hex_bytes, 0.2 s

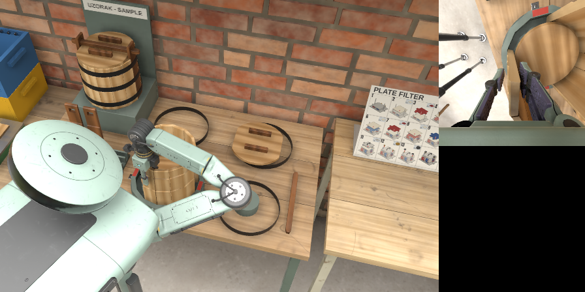R -219 1251 942, 0 100 2, 45 -2 89, 30. Base. Camera 1423, 2 75 66, 100 -3 0

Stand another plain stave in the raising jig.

80780F59D800800800C0F800800800
